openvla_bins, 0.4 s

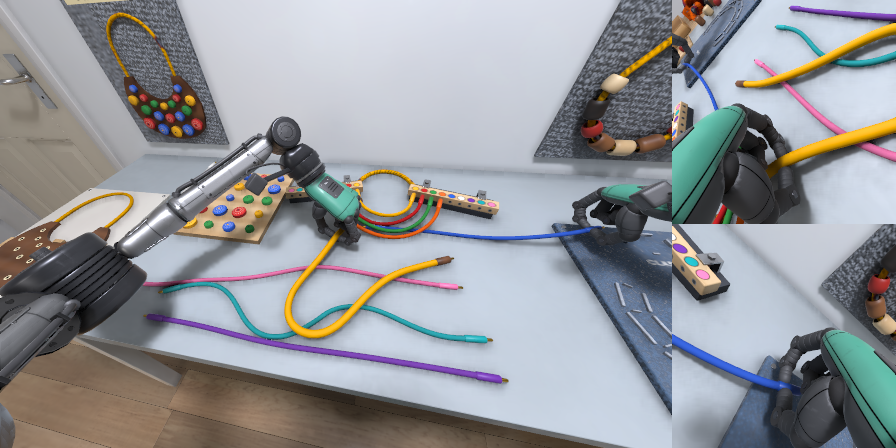R 466 18 447, 6 65 75, 11 -75 65, 0, tips 17 38 105, 23 56 107, 7 45 62, -10 42 56, -22 42 51. L 6 32 496, 6 72 69, -89 -28 37, 1, tips 18 -34 105, 20 -56 108, 6 -45 62, -10 -43 56, -22 -42 51. Base. Head 10 27. Camera 379, -5 -72 -69

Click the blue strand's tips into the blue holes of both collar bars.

179 120 102 138 118 118 0 128 128 128 128 128 128 128 128 128 128 128 128 128 128 128 128 131 131 128 128 128 0 128 128 128 128 128 128 128 128 128 128 128 128 128 128 128 128 128 128 128 128
